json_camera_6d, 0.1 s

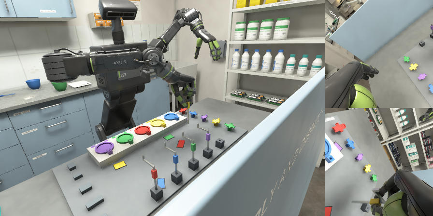R 99 -17 684, 35 94 4, 74 -30 60, 1, tips 15 34 124, 16 55 125, 7 45 63, -10 43 56, -22 42 51. L 218 -257 891, 6 92 39, -66 -25 70, 96, tips 15 12 123, 21 -106 124, 4 -106 125, -13 -107 122, -28 -104 102. Base. Camera 423, -6 -92 -39
{"right": {"position": [0.099, -0.017, 0.684], "rotation": [-0.577, 0.179, 0.797, 0.738, -0.302, 0.603], "gripper": 0.001, "thumb": [0.015, 0.034, 0.124], "index": [0.016, 0.055, 0.125], "middle": [0.007, 0.045, 0.063], "ring": [-0.010, 0.043, 0.056], "little": [-0.022, 0.042, 0.051]}, "left": {"position": [0.218, -0.257, 0.891], "rotation": [-0.745, 0.300, -0.596, -0.665, -0.252, 0.703], "gripper": 0.096, "thumb": [0.015, 0.012, 0.123], "index": [0.021, -0.106, 0.124], "middle": [0.004, -0.106, 0.125], "ring": [-0.013, -0.107, 0.122], "little": [-0.028, -0.104, 0.102]}, "base": [0.000, 0.000, 0.000]}

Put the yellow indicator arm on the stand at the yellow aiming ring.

{"right": {"position": [0.049, -0.027, 0.715], "rotation": [-0.582, 0.170, 0.795, 0.737, -0.302, 0.604], "gripper": 0.000, "thumb": [0.016, 0.046, 0.120], "index": [0.018, 0.042, 0.120], "middle": [0.007, 0.045, 0.063], "ring": [-0.010, 0.044, 0.055], "little": [-0.021, 0.041, 0.052]}, "left": {"position": [0.218, -0.256, 0.891], "rotation": [-0.744, 0.301, -0.596, -0.665, -0.252, 0.703], "gripper": 0.096, "thumb": [0.015, 0.012, 0.123], "index": [0.021, -0.106, 0.124], "middle": [0.004, -0.106, 0.125], "ring": [-0.013, -0.107, 0.122], "little": [-0.028, -0.104, 0.102]}, "base": [0.000, 0.000, 0.000]}
